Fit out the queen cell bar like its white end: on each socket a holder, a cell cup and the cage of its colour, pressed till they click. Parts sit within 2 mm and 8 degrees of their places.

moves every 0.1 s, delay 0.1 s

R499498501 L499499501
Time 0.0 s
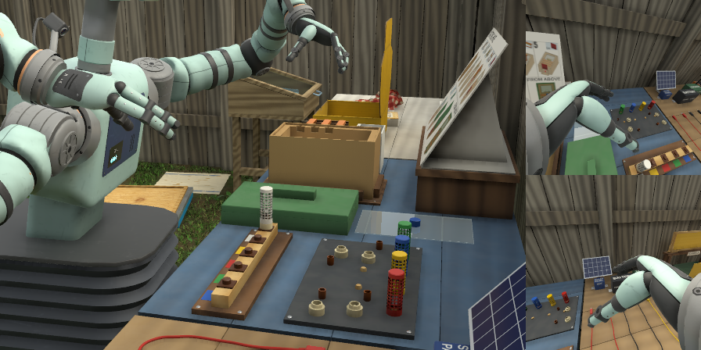C516 R466539446563565542565485425080t513490603i518589604m503590605e392582442 L526537575478563425402487518081t513510603i518411604m503411605e496546673

B497504496
B490514485
B482527472
B475537461
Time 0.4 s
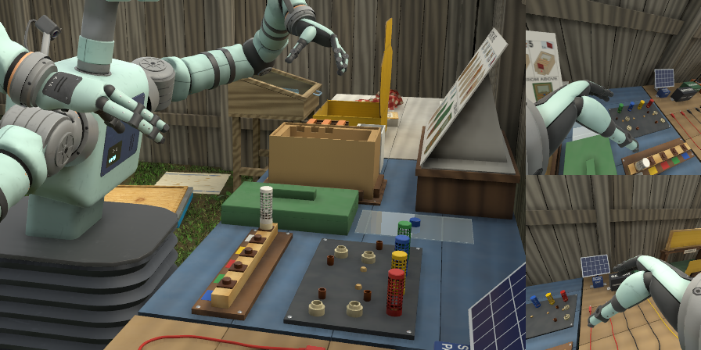C516 R458540448565565540562486422080t513490603i518589604m503590605e383582449 L524537574474563427403487522081t513510603i518411604m503411605e497546676

B471543455
B470543455
B474538460
B480529469
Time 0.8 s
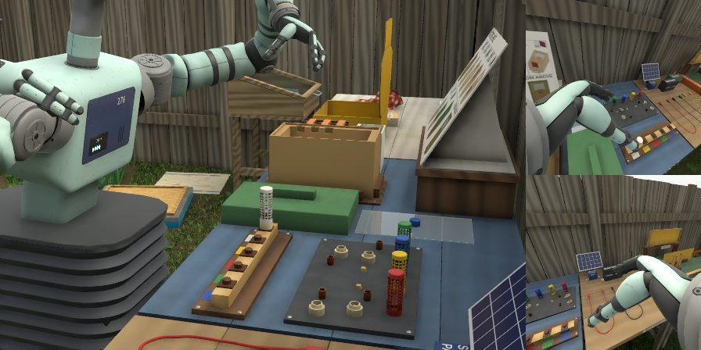C516 R431538466570565530551485415080t513490603i518589604m503590605e358582473 L513536582465562430407488535081t513510603i518411604m503411605e501546683

B489516483
hold
hold
hold
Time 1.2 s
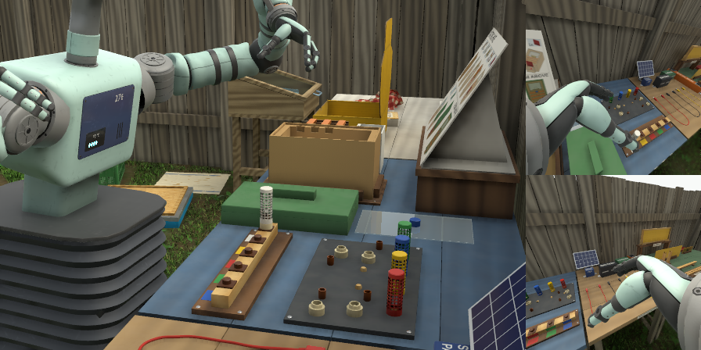C516 R427540468571565528548486414080t513490603i518589604m503590605e353582479 L512537581463563431408487538081t513510603i518411604m503411605e503546684

hold
hold
hold
hold
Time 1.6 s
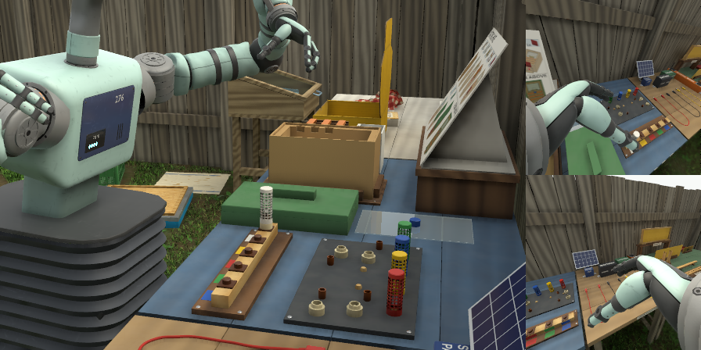C516 R426539468571565528548485414080t513490603i518589604m503590605e353582479 L512537582463563431408487538081t513510603i518411604m503411605e502546684

hold
hold
L499498501
Rm500499500
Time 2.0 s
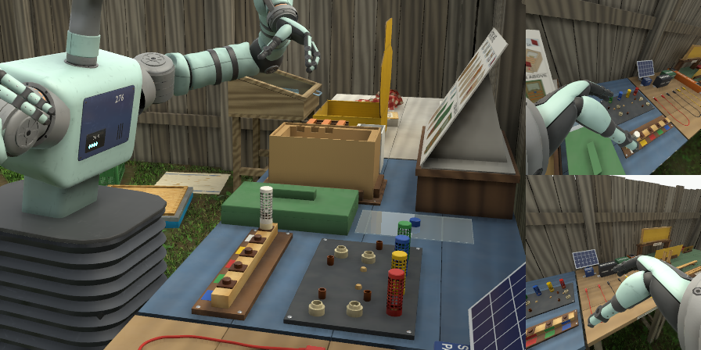C516 R426539467571565529548486414080t513490603i518589604m503590605e353582479 L512537581463563431408487538081t513510603i518411604m503411605e502546684

Ri498500500m500487500
Ri497500500m500460488
Ri496500500m501454471
Ri497500500m502465461
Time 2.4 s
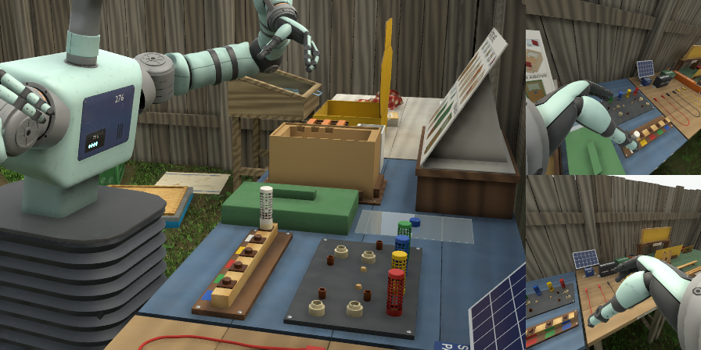C516 R426539468571565529548486414068t513490603i515589604m504552593e353582479 L512537582463563431408487538081t513510603i518411604m503411605e502546684

Rm502485469 L499499501
Ri499500500
hold
hold
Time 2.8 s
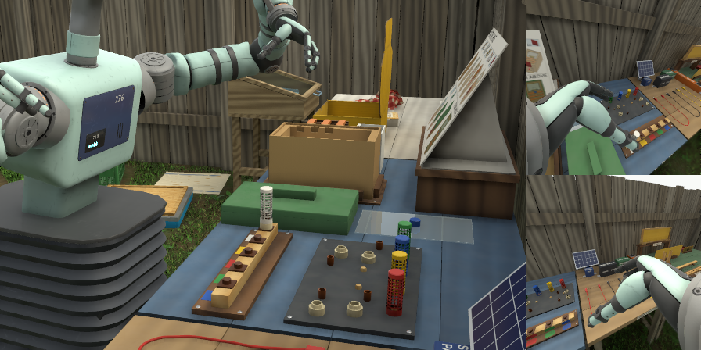C516 R426539468571565529548486414060t513490603i513589604m505537563e353582479 L512537581463563431408487538081t513510603i518411604m503411605e502546684

Rt500505501i500495501
Rt500511501i500489501
Rt500513501i500489501
Rt500512500i500488500
Rt500511500i500487500
Rt500512500i500488500
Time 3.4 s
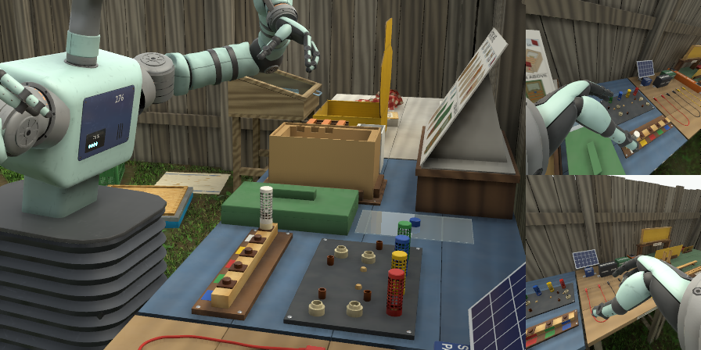C516 R426539468571565529548486414038t513504605i513574605m505537562e353582479 L512537581463563431408487538081t513510603i518411604m503411605e502546684

Rt500508500i500494500
Rt502525495i502478495m500500498
Rt500501500i500497500m499500500
Rt500502500i500496500
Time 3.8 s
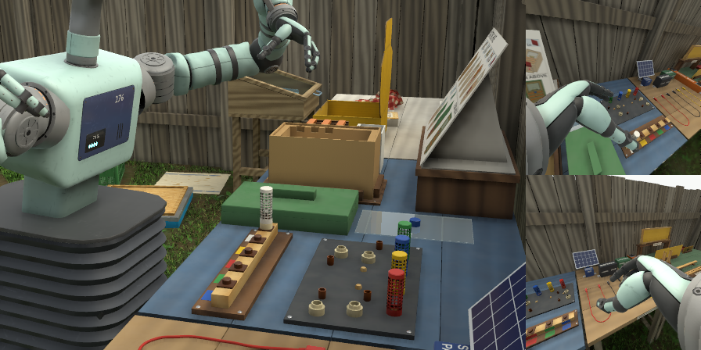C516 R426539468571565529548486414011t514523603i514555604m505537562e353582479 L512537581463563431408487538081t513510603i518411604m503411605e502546684

Rt499492502i499508502m500500501
hold
hold
Rt500499500
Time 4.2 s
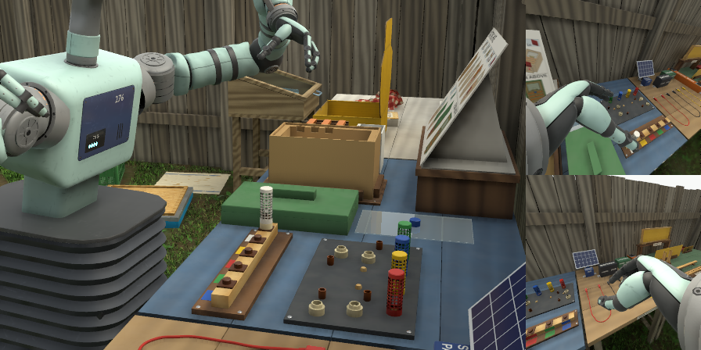C516 R426539468571565529548486414020t513516605i513562605m505537562e353582479 L512537581463563431408487538081t513510603i518411604m503411605e502546684

hold
R499498502
R498497503
hold
hold
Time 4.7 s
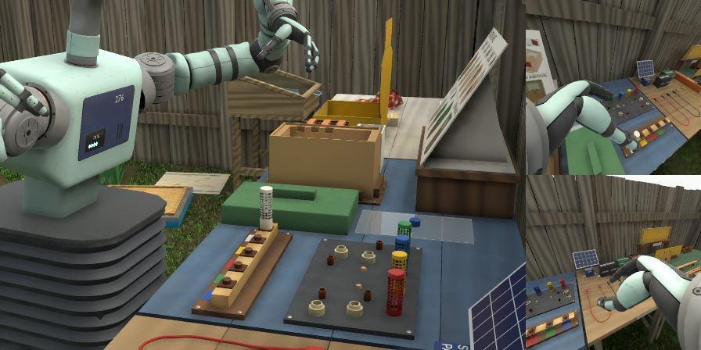C516 R426539468571565528548486414020t513516605i513562605m505537562e353582479 L512537581463563431408487538081t513510603i518411604m503411605e502546684

hold
R500498501
R502499502501499499500
R507499505503497498500
R513499509505495497500e505501498
R520500514507492496500e505501498
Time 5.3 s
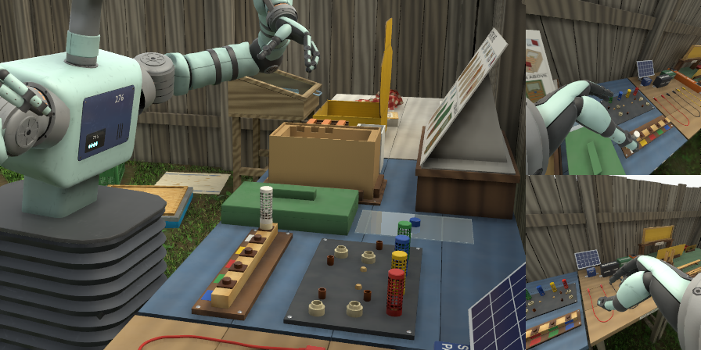C516 R429539469571562533551487415020t513516605i513562605m505537562e355582478 L512537581463563431408487538081t513510603i518411604m503411605e502546684

R525499519510489495500e511503496
R529498523513487493500e516504495
R533497528518485492500e517505495
R535495535522483492500e520505494
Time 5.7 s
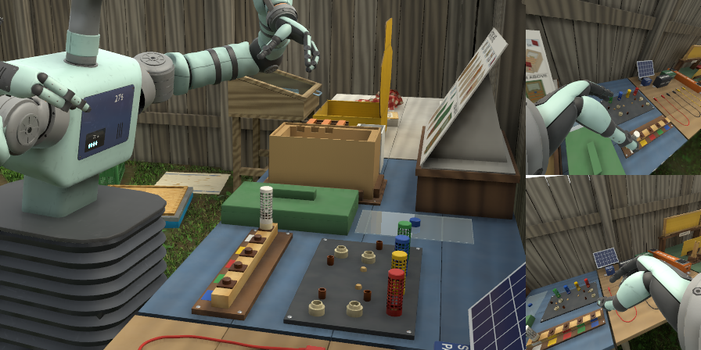C516 R441539479568549555564497423020t513516605i513562605m505537562e360584476 L512537581463563431408487538081t513510603i518411604m503411605e502546684

R535492540527482493500e522505494
R534489544533480494500e525505494
R533485547538478496500e527505494
R531482546544478499500e529504495
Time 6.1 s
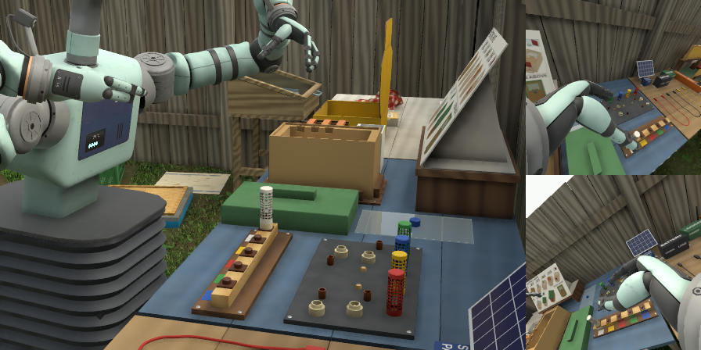C516 R456534497550511586584519449020t513516605i513562605m505537562e371585473 L512537581463563431408487538081t513510603i518411604m503411605e502546684

R530479543549478505500e530502495
R531478537555477512500e533500496
R535477529562477521500e535498496
R540480519566477531500e536495497
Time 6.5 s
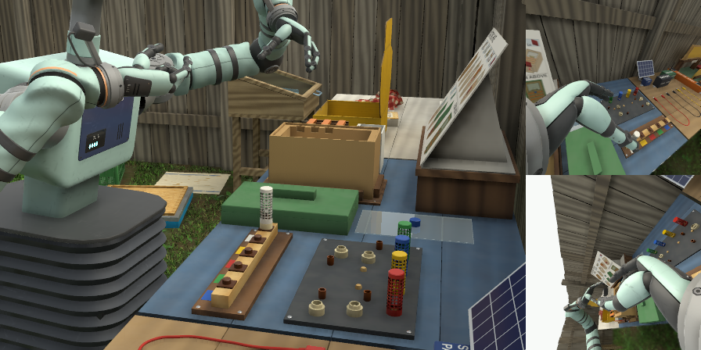C516 R470523514524446581587548507021t513516605i513562605m505537562e385585471 L512537581463563431408487538081t513510603i518411604m503411605e502546684

R544487511566476539500e535492497
R546494506563476543500e532489498
R547502504560477546500
R547510506559477548500
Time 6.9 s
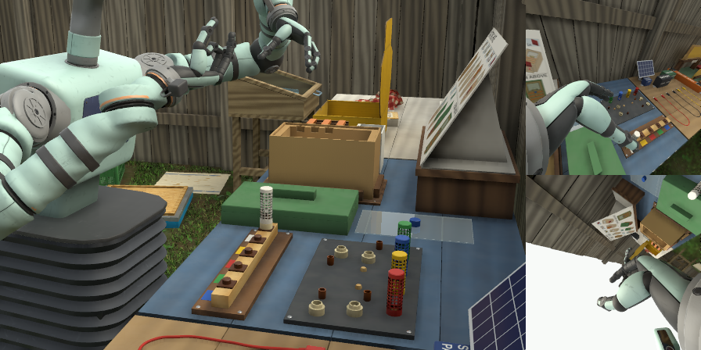C516 R491518516551416518539541582021t513516605i513562605m505537562e399580470 L512537582463563431408487538081t513510603i518411604m503411605e502546684

R545518508558478548500
R543525510556480548500
R539530512555483548500
R535534513554488548500e522477501
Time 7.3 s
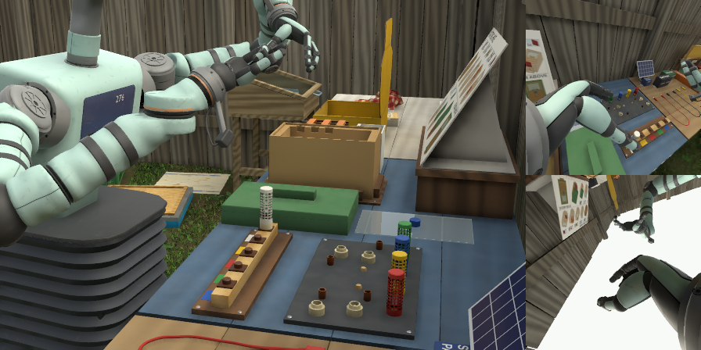C516 R512530518595472488503470595021t513516605i513562605m505537562e410574471 L512537582463563431408487538081t513510603i518411604m503411605e502546684

R529536513553492547500e520474501
R523537512551497544500e518475502
R518537510548502542500e516477503
R514536507545506540500e515477504
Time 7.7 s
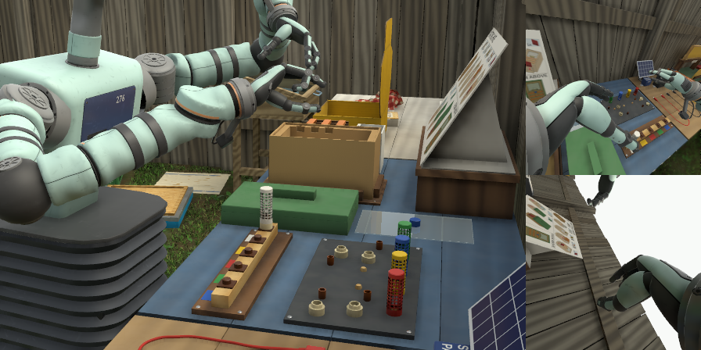C516 R525549524590543504536420549021t513516605i513562605m505537562e418564472 L512537582463563431408487538081t513510603i518411604m503411605e502546684

R509534505542510536500e515478505
R506531501538513533500e512479504
R503528498533516530500e510480504
R500525496529518526500e508482504
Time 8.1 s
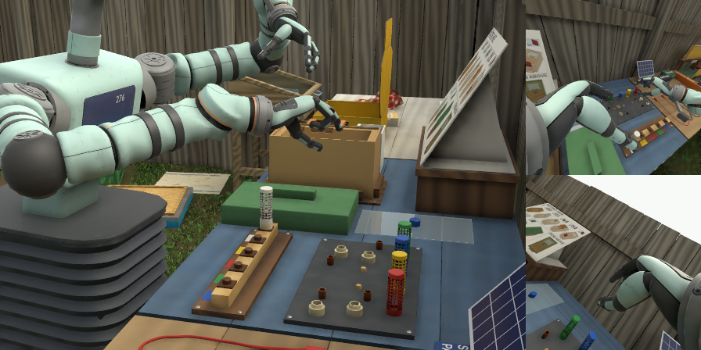C516 R528565526561573530578438491021t513516605i513562605m505537562e423556473 L512537582463563431408487538081t513510603i518411604m503411605e502546684

R498522494525518523500e507483504
R497519493521518520500e507485504
R497515492518518516500e506488504
R496512492514516513500e506491504
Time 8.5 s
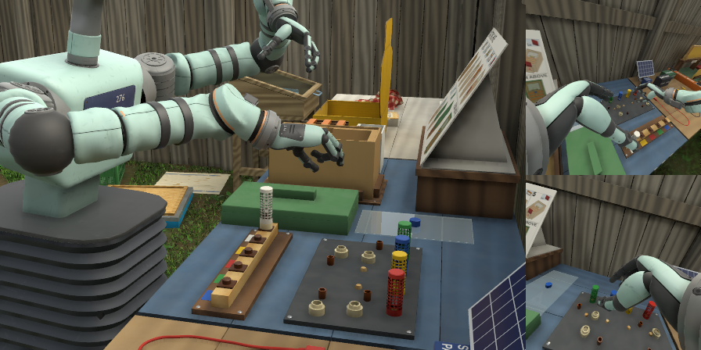C516 R528576524546577544585477452021t513516605i513562605m505537562e425549475 L512537582463563431408487538081t513510603i518411604m503411605e502546684

R496509494511513511500e504491503
R496507495508510508500e503494502
R497504496505507505500e503496502
R498502498503504503500
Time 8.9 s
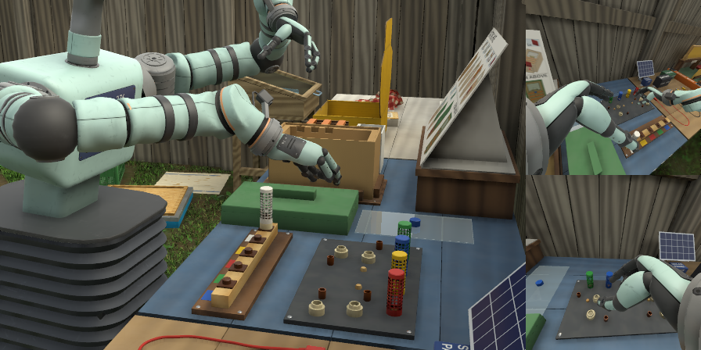C516 R526580521544576548576498435021t513516605i513562605m505537562e426546475 L512537582463563431408487538081t513510603i518411604m503411605e502546684

R499499500501502501500
hold
hold
hold
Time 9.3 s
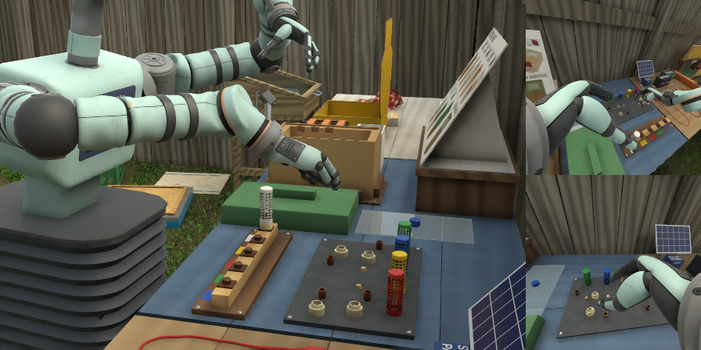C516 R526581521544576548574500433021t513516605i513562605m505537562e426546475 L512537582463563431408487538081t513510603i518411604m503411605e502546684

hold
R499498500
R498498499
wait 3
R502506501
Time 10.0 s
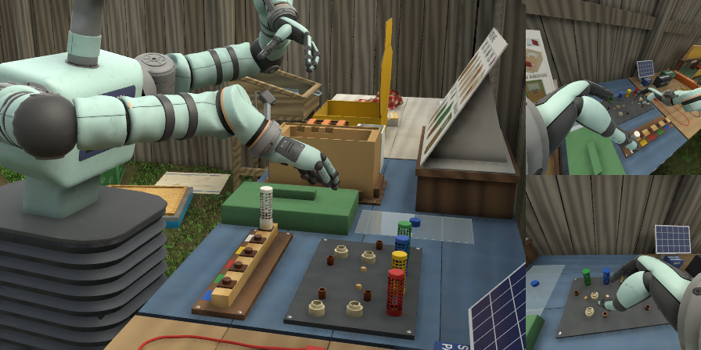C516 R526581520544576548574500433021t513516605i513562605m505537562e426546475 L512537582463563431408487538081t513510603i518411604m503411605e502546684

R505516502
R508530503
R511542503
R510544502
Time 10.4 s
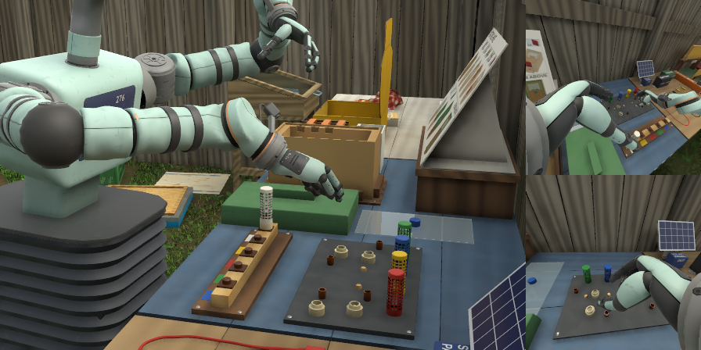C516 R529591521543576548574500433021t513516605i513562605m505537562e430554477 L512537582463563431408487538081t513510603i518411604m503411605e502546684

R507538502
R504526502e508515506
R502515501
R500506501
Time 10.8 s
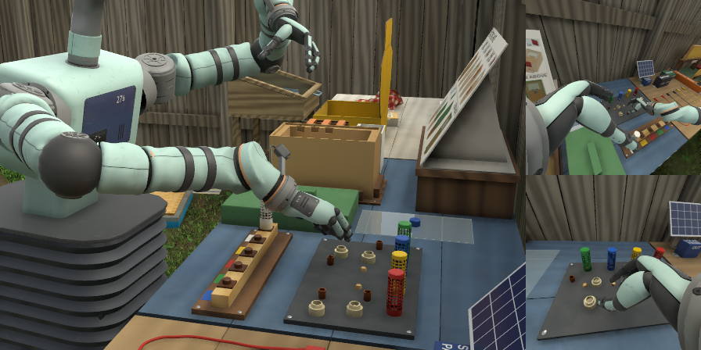C516 R533606522543576548574500433021t513516605i513562605m505537562e433561479 L512537582463563431408487538081t513510603i518411604m503411605e502546684

hold
hold
hold
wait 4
R501505506
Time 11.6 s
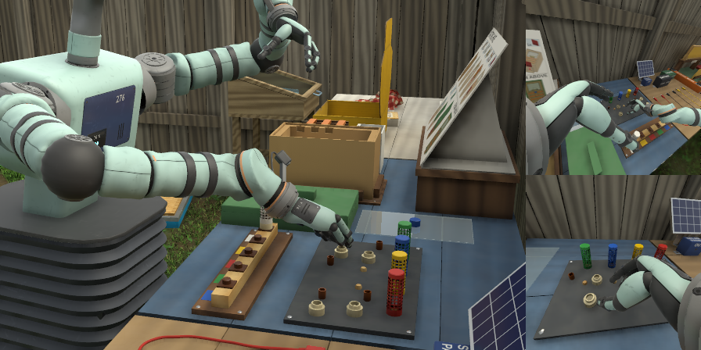C516 R533607522544576548574500433021t513516605i513562605m505537562e433562479 L512537582463563431408487538081t513510603i518411604m503411605e502546684

R503511512
R504514514
R504513514
R502510511
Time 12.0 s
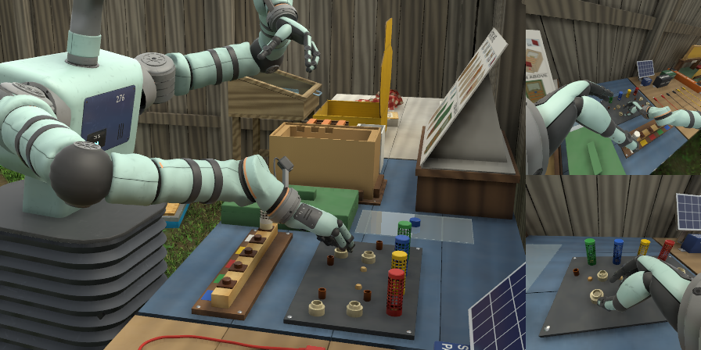C516 R535613526543576548574500433021t513516605i513562605m505537562e437567482 L512537582463563431408487538081t513510603i518411604m503411605e502546684

R501506508
R500502504
hold
hold
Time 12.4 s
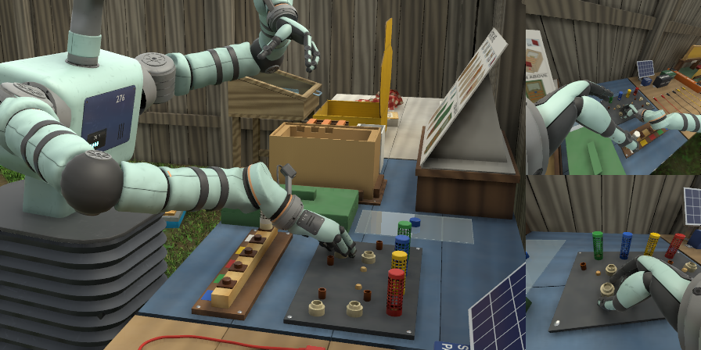C516 R536615529544576548574500433021t513516605i513562605m505537562e438569483 L512537582463563431408487538081t513510603i518411604m503411605e502546684

Rt500506500i500495500
hold
Rt500506500i500495500
Rt500505500i500495500
Rt500505500i500495500
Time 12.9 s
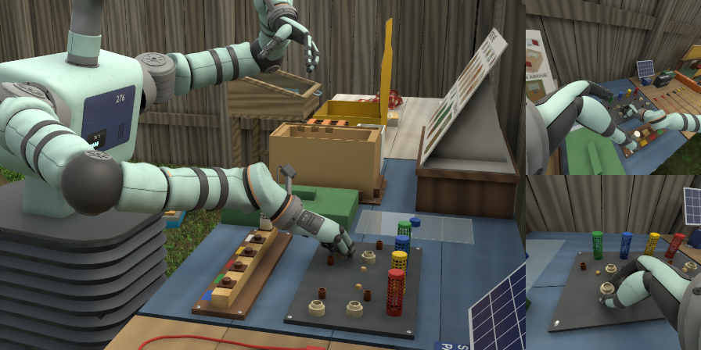C516 R536615529544576548574500433012t513522605i513557606m505537562e438569483 L512537582463563431408487538081t513510603i518411604m503411605e502546684

Rt500501499i500498499
Rt500505498i500494498m500500499
Rt500507498i500493498m500500497
R499495501
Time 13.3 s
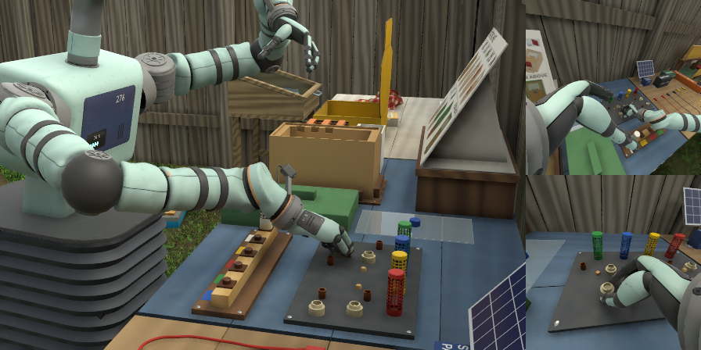C516 R536615529544576548574500433011t513523604i513555605m505537562e438569483 L512537582463563431408487538081t513510603i518411604m503411605e502546684

R498488501i501494499m500500497
R489482501500499500500m500500497
R474479502500498500500
R462481502500497500500e478485483
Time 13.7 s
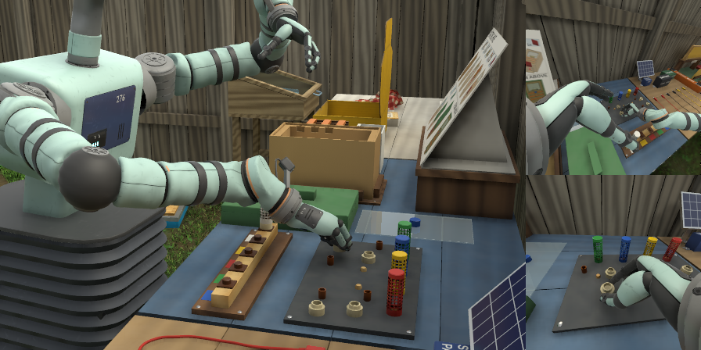C516 R532610530543576548575500433010t513523604i513555605m505537558e434565480 L512537582463563431408487538081t513510603i518411604m503411605e502546684

R457486503500497500500m500500497e475487483
R456491504500497500500e474491485
R456494503500497500500
R458496503500497501500
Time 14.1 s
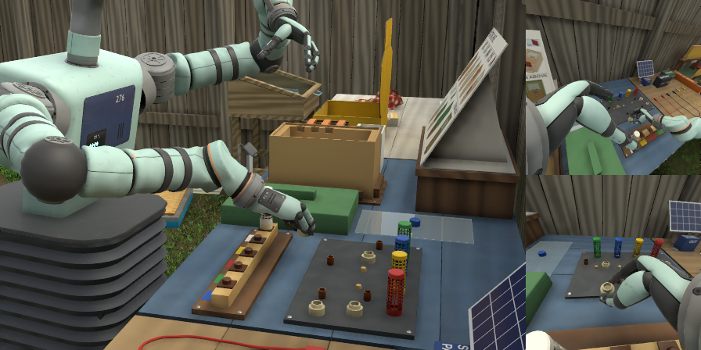C516 R514605531542576550577499436010t513523604i513555605m505537555e422560473 L512537582463563431408487538081t513510603i518411604m503411605e502546684

R462498503501497501500
R470500503
R480502502
R490502502500499500500
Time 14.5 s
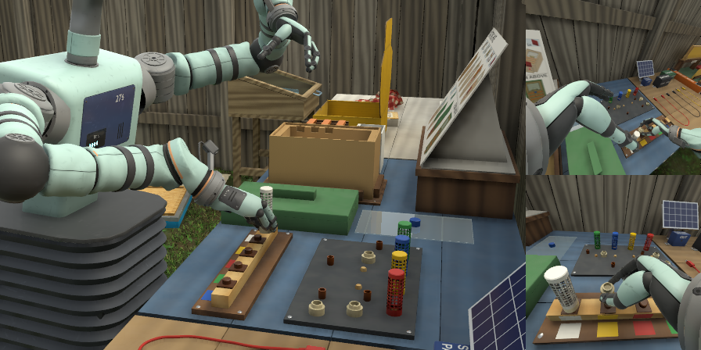C516 R499605532540576551579500439010t513523604i513555605m505537555e413560470 L512537582463563431408487538081t513510603i518411604m503411605e502546684

R496500501
hold
hold
hold
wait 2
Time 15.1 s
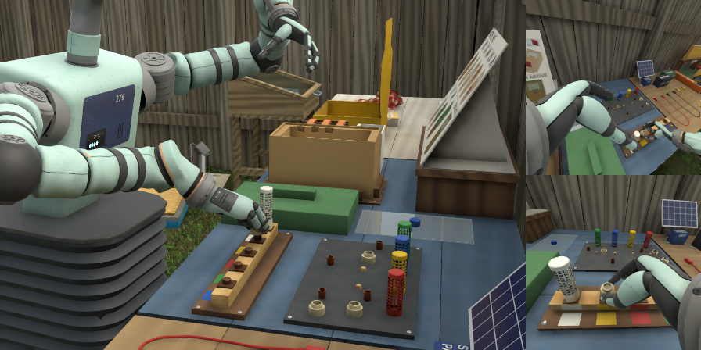C516 R498606532540576552579500439010t513523604i513555605m505537555e413560470 L512537582463563431408487538081t513510603i518411604m503411605e502546684

R500500500501500502500
R500501501502500503500
R499501501501500502500
R499501501
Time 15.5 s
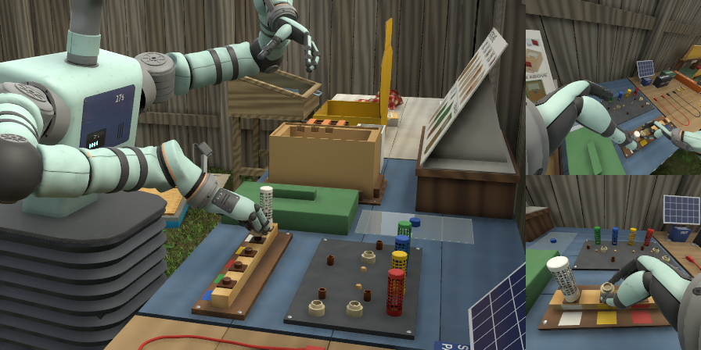C516 R498606532537576553579504439010t513523604i513555605m505537555e413559470 L512537582463563431408487538081t513510603i518411604m503411605e502546684

R499500500
hold
hold
hold
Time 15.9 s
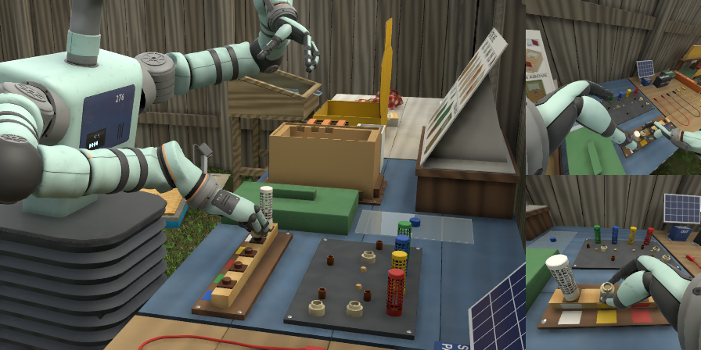C516 R498607532537576553579504439010t513523604i513555605m505537555e413560470 L512537582463563431408487538081t513510603i518411604m503411605e502546684

Rt500503499i500497499
Rt500501500i500500501
Rt500499500i500501500
Rt500498500i500502500
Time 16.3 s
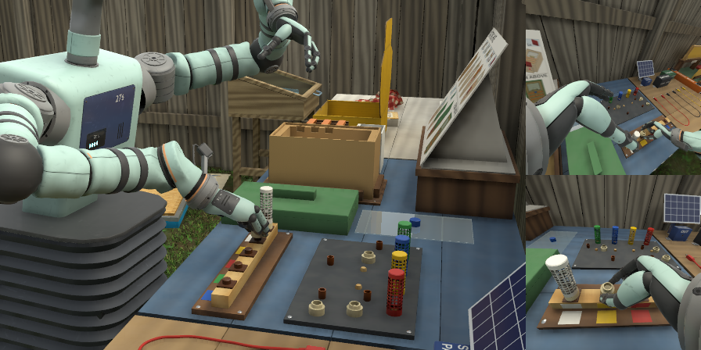C516 R498607532537576553579504439012t513522605i513557606m505537555e413560470 L512537582463563431408487538081t513510603i518411604m503411605e502546684

R499499501t500498500i500502499
Rt500497500i500503500
Rt500497500i500503500m500500502
Rm500500505
Rm500500505
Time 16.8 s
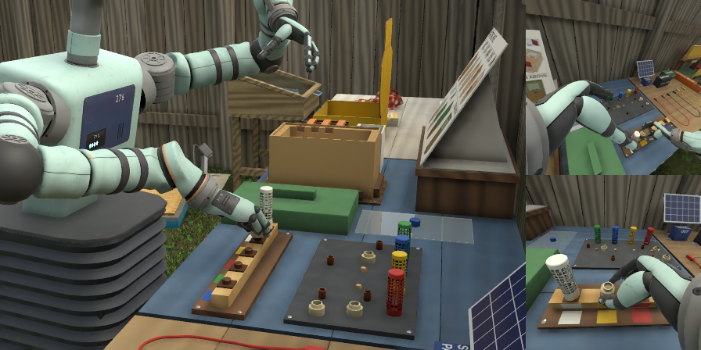C516 R498607532537576553579504439017t512519605i513560606m505537556e413560470 L512537582463563431408487538081t513510603i518411604m503411605e502546684

Rm500500505
R499494500498500498500m500500502
R499486501495500494500m500500502
R499485501495500493500t500505500i500494500
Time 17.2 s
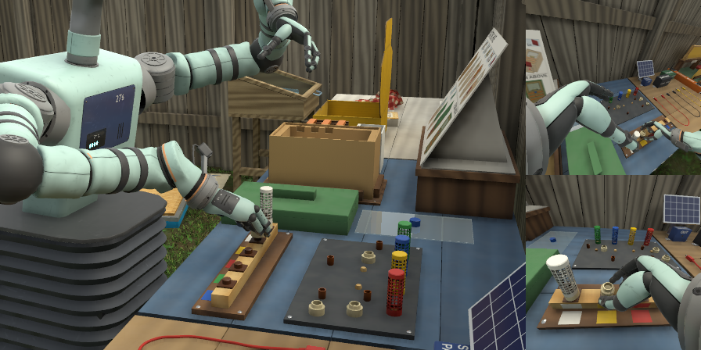C516 R498605532539576551579500439018t512518604i513561606m505537561e413559470 L512537582463563431408487538081t513510603i518411604m503411605e502546684

R499491501497500496500
Rt500505500i500494500m500500501
Rt500501500i500498500
Rt501504499i501494499m500500499
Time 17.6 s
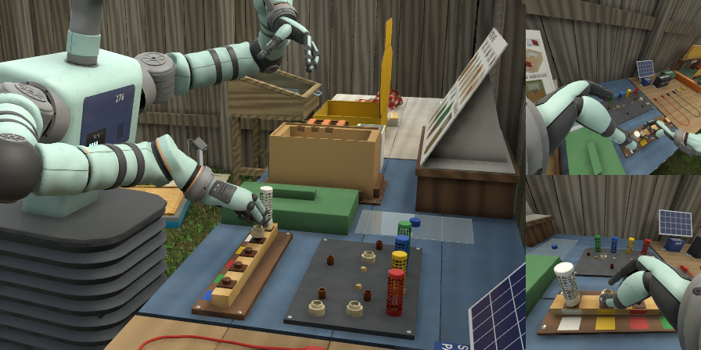C516 R498602532543576548579494439010t512523605i513555606m506536562e413559470 L512537582463563431408487538081t513510603i518411604m503411605e502546684

Rt500501500i500498500m499500500
Rt500502499i500497499
Rt501505499i501494498m500500499
Rt500501500i500501500m500500501
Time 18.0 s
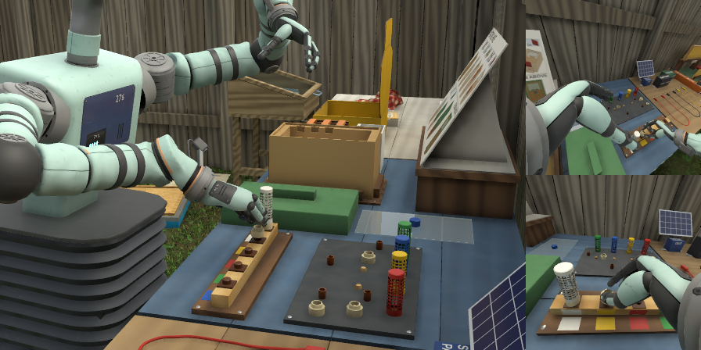C516 R498602532543576548579494439006t513525604i513551605m505536562e413559470 L512537582463563431408487538081t513510603i518411604m503411605e502546684

hold
Rm500500501
R499500500
R499504500e502500500
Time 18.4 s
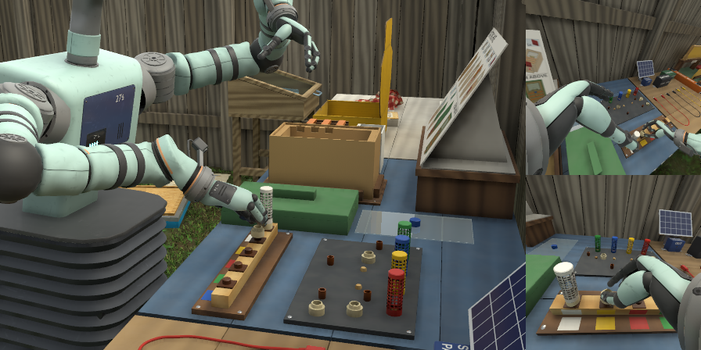C516 R498603532543576548579494439005t513526604i513552605m505536563e413559470 L512537582463563431408487538081t513510603i518411604m503411605e502546684

R499506500
R499505501
R499503501
hold
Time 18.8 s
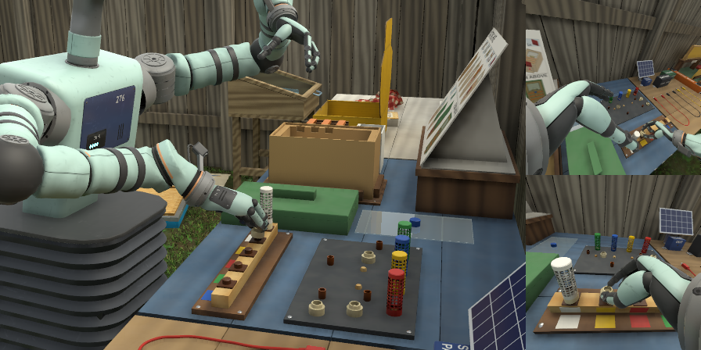C516 R498605532543576548579494439006t513526604i513553605m505536563e413560470 L512537582463563431408487538081t513510603i518411604m503411605e502546684

hold
Rt499501500i500499500
Rt499505499i500495499m500500498
R499500501t500507498i501493498m500500497
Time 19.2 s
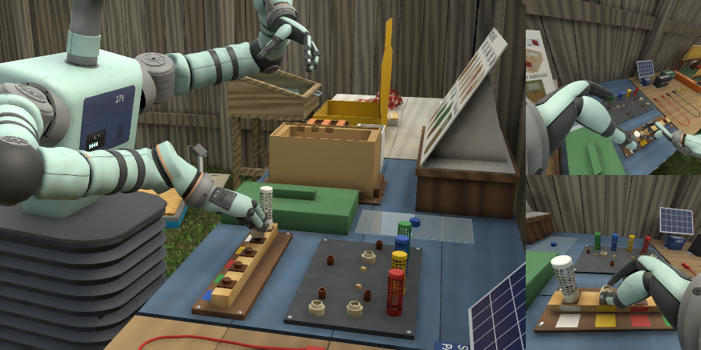C516 R498605532543576548579494439007t514525604i513553605m505536563e413560470 L512537582463563431408487538081t513510603i518411604m503411605e502546684

R499501501t499507498
R499502500m500500497
hold
Rm500500497
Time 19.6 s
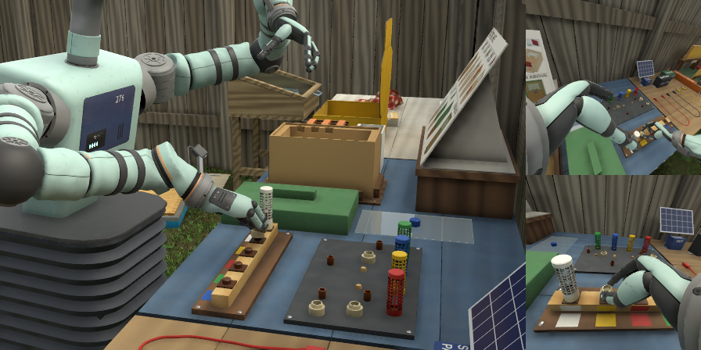C516 R498606532543576548579494439005t514526604i513552605m505537559e413561470 L512537582463563431408487538081t513510603i518411604m503411605e502546684

hold
hold
R500505500m500500498
R500508501
R499511500
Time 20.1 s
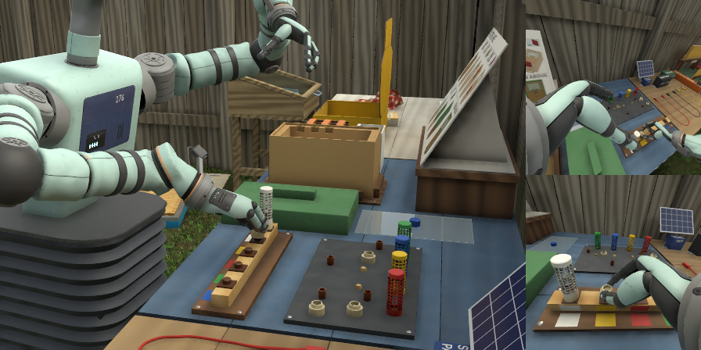C516 R498606532543576548579493439005t516527604i514552605m505537556e413561470 L512537582463563431408487538081t513510603i518411604m503411605e502546684

R499513500
hold
R500508501
hold
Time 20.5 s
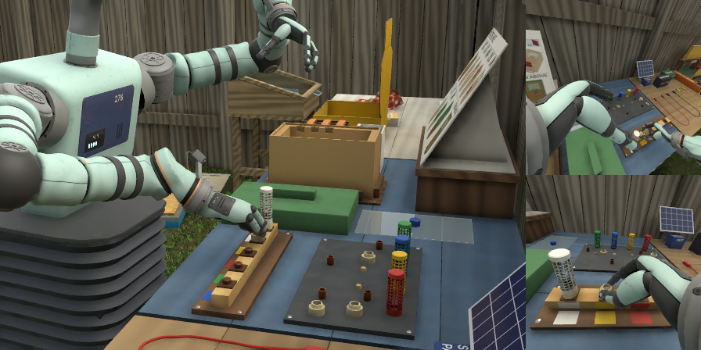C516 R498608532544576548579493439005t517527604i514552605m505537555e413563470 L512537582463563431408487538081t513510603i518411604m503411605e502546684

hold
R500502501t498503499i500497499
R500497501t500501500i500500501
R503491501t500499500i500501500
